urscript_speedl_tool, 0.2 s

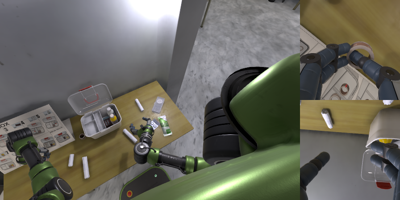R -68 774 337, -40 58 72, -81 14 -57, 63, tips 0 -41 146, 12 40 147, -12 40 147. L -613 854 154, 6 99 8, -40 10 -91, 0, tips 0 7 145, 12 -8 147, -12 -8 146. Base. Camera 947, 0 84 54, 100 0 0

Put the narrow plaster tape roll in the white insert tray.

speedl(in_tool([0.000, 0.000, 0.000, 0.00, 0.00, 0.00]), a=5) # right
rq_move(126) # right
set_thumb([0.000, 0.000, 0.000]) # right
set_index([0.000, 0.000, 0.000]) # right
set_middle([0.000, 0.000, 0.000]) # right
speedl(in_tool([0.048, -0.252, -0.063, -0.05, 0.14, 0.51]), a=5) # left
rq_move(255) # left
set_thumb([0.000, 0.000, 0.000]) # left
set_index([0.000, 0.000, 0.000]) # left
set_middle([0.000, 0.000, 0.000]) # left
set_base([0.000, 0.000, 0.00])
